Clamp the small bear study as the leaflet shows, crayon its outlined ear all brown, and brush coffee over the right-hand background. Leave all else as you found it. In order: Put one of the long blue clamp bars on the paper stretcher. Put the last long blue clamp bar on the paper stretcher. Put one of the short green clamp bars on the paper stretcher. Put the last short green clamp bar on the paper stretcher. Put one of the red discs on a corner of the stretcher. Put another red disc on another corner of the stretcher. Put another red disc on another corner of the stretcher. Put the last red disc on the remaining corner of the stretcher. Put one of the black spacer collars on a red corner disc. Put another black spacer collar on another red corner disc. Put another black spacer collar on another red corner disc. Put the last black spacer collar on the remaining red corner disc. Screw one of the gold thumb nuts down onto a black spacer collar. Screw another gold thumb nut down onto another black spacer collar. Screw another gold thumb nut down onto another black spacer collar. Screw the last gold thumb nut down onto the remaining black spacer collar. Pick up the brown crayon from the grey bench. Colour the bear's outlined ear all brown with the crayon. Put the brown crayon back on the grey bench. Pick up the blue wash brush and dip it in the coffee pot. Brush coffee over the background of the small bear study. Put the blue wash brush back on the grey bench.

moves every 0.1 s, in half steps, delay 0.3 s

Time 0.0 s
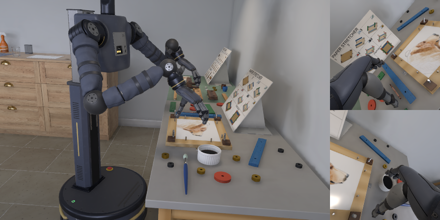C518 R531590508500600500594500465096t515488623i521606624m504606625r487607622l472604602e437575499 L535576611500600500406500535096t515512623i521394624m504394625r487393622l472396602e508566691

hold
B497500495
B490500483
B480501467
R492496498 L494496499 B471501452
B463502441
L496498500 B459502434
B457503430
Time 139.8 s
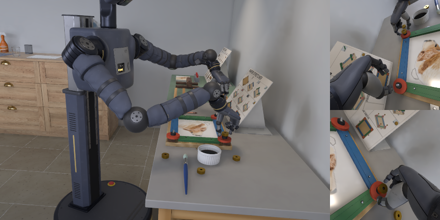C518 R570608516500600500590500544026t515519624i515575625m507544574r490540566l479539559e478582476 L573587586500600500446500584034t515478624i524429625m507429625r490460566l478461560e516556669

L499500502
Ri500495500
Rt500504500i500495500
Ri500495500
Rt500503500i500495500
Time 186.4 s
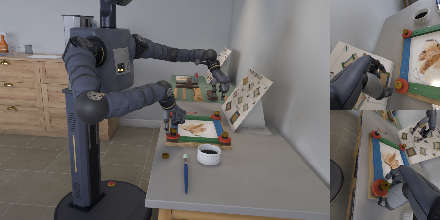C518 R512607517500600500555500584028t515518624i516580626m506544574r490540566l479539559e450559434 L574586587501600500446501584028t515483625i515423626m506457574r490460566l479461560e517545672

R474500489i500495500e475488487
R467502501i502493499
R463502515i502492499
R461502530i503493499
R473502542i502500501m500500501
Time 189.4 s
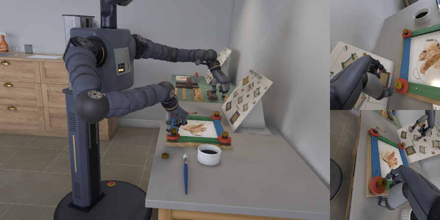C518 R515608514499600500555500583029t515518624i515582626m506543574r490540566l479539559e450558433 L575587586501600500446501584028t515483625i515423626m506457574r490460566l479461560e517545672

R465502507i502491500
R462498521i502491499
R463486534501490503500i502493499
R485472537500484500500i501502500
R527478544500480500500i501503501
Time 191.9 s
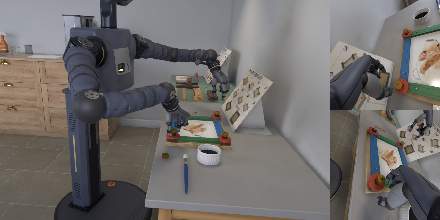C518 R515607512500600501555499583028t515518624i514579625m506543574r490540566l479539559e448558433 L575586586501600500446501584028t515483625i515423626m506457574r490460566l479461560e517545672

R464500525
R474486529499492502500i502501501
R494472529499486502500i501505501
R529476541500482500500i500504500
R552494550500482500500i499504500
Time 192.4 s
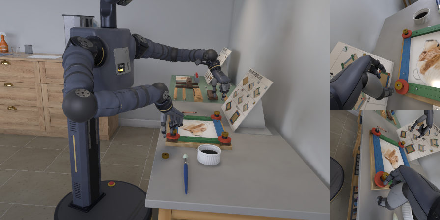C518 R509607510500600501556499583022t515518624i515568625m506543574r490540566l479539559e443557431 L575586586501600500446501584028t515483625i515423626m506457574r490460566l479461560e517545672

R542518532500502500500
R518532506500522500500
R501524494500520500500
hold
hold
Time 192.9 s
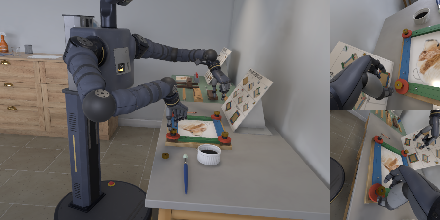C518 R515605520500600500548500588026t515518624i515575625m506543574r490540566l479539559e455559436 L575587586501600500446501584028t515483625i515423626m506457574r490460566l479461560e517545672

hold
hold
hold
R498502499500470500500
R497502501500440500500
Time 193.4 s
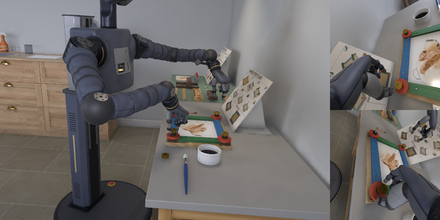C518 R515608520500600500555500583026t515518624i515575626m506543574r490540566l479539559e454560436 L575586586501600500446501584028t515483625i515423626m506457574r490460566l479461560e517545672

R502500501500428500500
R502500501500432500500
R500500500500466500500
R500500500500500500500
R498500499500510500500
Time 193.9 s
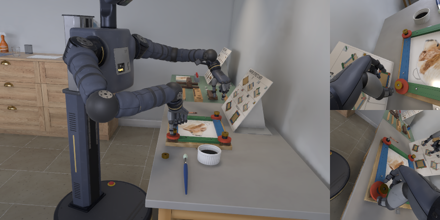C518 R514608520500600500523500597026t515518624i515575626m506543574r490540566l479539559e458559438 L574586586501600500446501584028t515483625i515423626m506457574r490460566l479461560e517545672

hold
hold
hold
Rt500505500i500495500
hold
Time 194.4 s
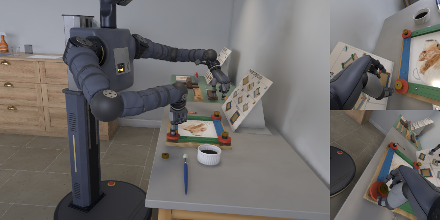C518 R514608520500600500512500599026t515518624i515575626m506543574r490540566l479539559e460559439 L574586586501600500446501584028t515483625i515423626m506457574r490460566l479461560e517545672

Rt500505500i500495500
Rt500504500i500494500
Rt500503500
Rt500503500i500494500
Rt500504500i500499499
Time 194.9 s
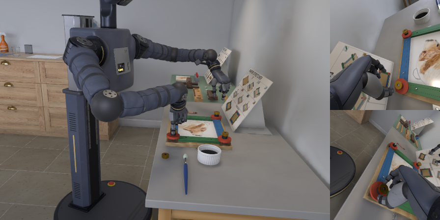C518 R514608520500600500512500599019t515523624i515571626m506543574r490540566l479539559e460559439 L574586586501600500446501584028t515483625i515423626m506457574r490460566l479461560e517545672

Rt501509498i501489497m500500499r500500499l500500499
Rt502521494i503478492m500500497r500500497l500500498
Rt503529489i505469488l501500497
R500498500500512500500m500500497r500500497
R500498500500532500500t502529489i505470488m500500497r500500497l501501497e484494488
R500498500500544500500m500500497r500500497
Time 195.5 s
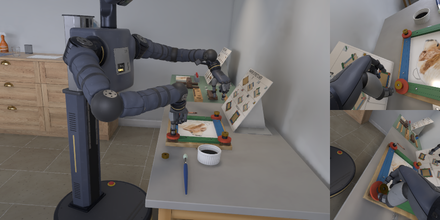C518 R515609520500600500512500599012t516527624i515565625m506543572r490540564l479539558e460559439 L574586586501600500446501584028t515483625i515423626m506457574r490460566l479461560e517545672

R500498500500548500500m500500497r500500497l500500498
R500498500501548498500t505529489i502471487m500500497r500500497l500500498
R500498500501548498500
R501498498500550500500t510529489m500500497r500501498l500501498
R501498498500550500500
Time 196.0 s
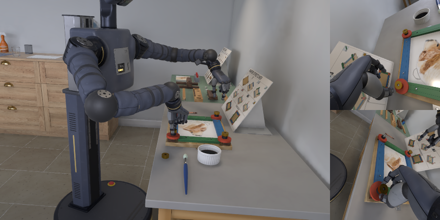C518 R515608520499600500544500590010t511528624i519564625m506544568r490540560l479540554e456558436 L574586586501600500446501584028t515483625i515423626m506457574r490460566l479461560e517545672

R501498498500550500500
R501498498500548500500t511529489m500501498r499501499l500501499
R501498498498548499500
R501498498498550499500t513529488r499501499l500501499
R501498498500550500500
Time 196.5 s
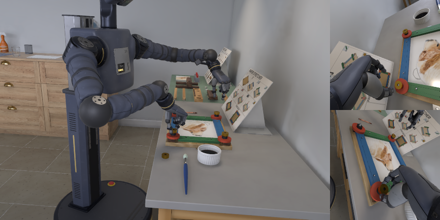C518 R515608520500600501579500561010t510528624i518564625m506544565r491541557l479541552e452563436 L574586586501600500446501584028t515483625i515423626m506457574r490460566l479461560e517545672

R500498500499550502500e519526523
R498498499499550502500t514530489r500502499
R498498499500550500500
R498498499500550500500
R498500499499550502500t516530488
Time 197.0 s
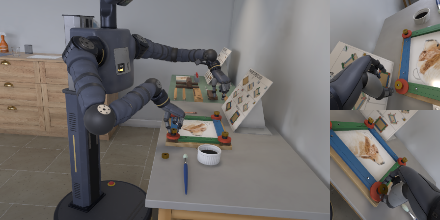C518 R515608520500600501598500520010t510528623i518563625m506545563r490542556l478542551e454571441 L574586586501600500446501584028t515483625i515423626m506457574r490460566l479461560e517545672

R498500499499550502500
R497498501499550502500e532526544
R497498501497540501500t519530488
R497500501497520501500
Rt521530487
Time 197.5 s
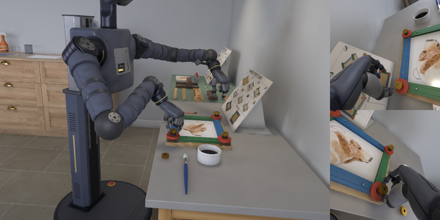C518 R515608519500600501598500480010t509528623i519563625m506545563r490543556l478542551e459579451 L574586586501600500446501584028t515483625i515423626m506457574r490460566l479461560e517545672

hold
hold
R500496500t512516496i499485495
Rt499500500i500499500
R498498499t500499500i500501500
Rt501498500i501503500
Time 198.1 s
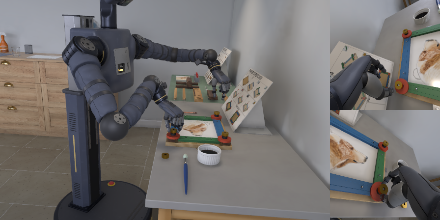C518 R515608519500600500593500463010t509529623i519563625m506545563r490543556l478542551e462581455 L575586586501600500446501584028t515483625i515423626m506457574r490460566l479461560e517545672

R498492499t502497500i501503500
R500480493t503491500i499508500m500499503r500499502l500499501
R500464461t504491501i497511500m500500506r500496504l501497503
R501454424t504494501i496507500m500499507r500499505l501498505
R501454396t504498501m500500506r500499503e442446421
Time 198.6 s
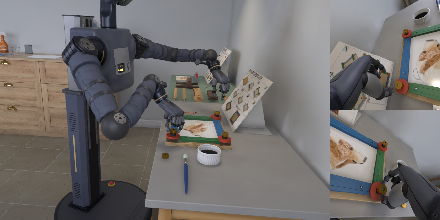C518 R515607519500600500593500463016t509525623i520568626m506545563r490543556l478542551e463581456 L574586586501600500446501584028t515483625i515423626m506457574r490460566l479461560e517545672

R502460380m500500505r500501505l500500502e424440417
R502468375t502500500i499500500l500500503e409438422
R502470375m500500502
R502472375m500500501r500500502l500500503
R502474375
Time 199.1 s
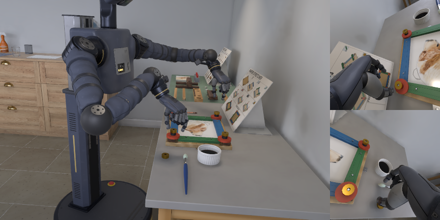C518 R515596495500600500593500463027t514517625i516576626m506544573r490541562l478539556e452571440 L574586586501600500446501584028t515483625i515423626m506457574r490460566l479461560e517545672

R502476375r500499501l501500501
R501476377r500499501
R501480396
R502486422
R501492459
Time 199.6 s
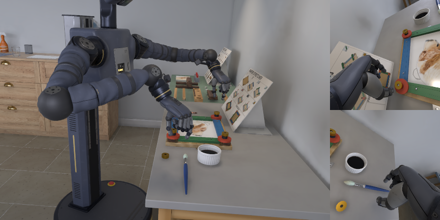C518 R516589461499600500593501463027t515517624i515576626m506544574r490541565l479539559e428555427 L574586586501600500446501584028t515483625i515423626m506457574r490460566l479461560e517545672

R499496486
hold
hold
hold
R500492500e501486498 L500490500e502484501
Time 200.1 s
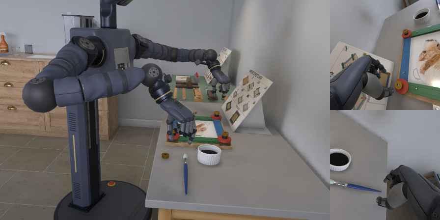C518 R516586447500600500593500463027t515517624i515576626m506544574r490540566l479539559e419549426 L574586586501600500446501584028t515483625i515423626m506457574r490460566l479461560e517545672

R500476500e501472498 L500474500e502470501
R500458500e503464499 L500458500e501464498
R499450502e502460501 L497452501e501462498
R499456502e500458500 L497456501e500458500
R500462500e500460500 L500462500e500458500
R500462500e500460500 L500462500e501460498
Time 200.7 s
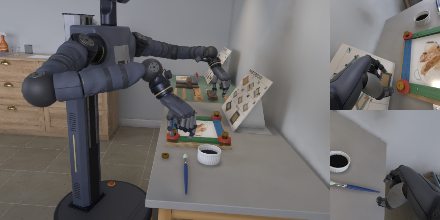C518 R517581447500600500593500462027t515517624i515576626m506544574r490540566l479539559e419544425 L575581586501600500446501584028t515483625i515423626m506457574r490460566l479461560e517540672

R500464500e500460500 L500464500e501462498
R500474500e499466502 L500474500e500466500
L500490500
hold
hold
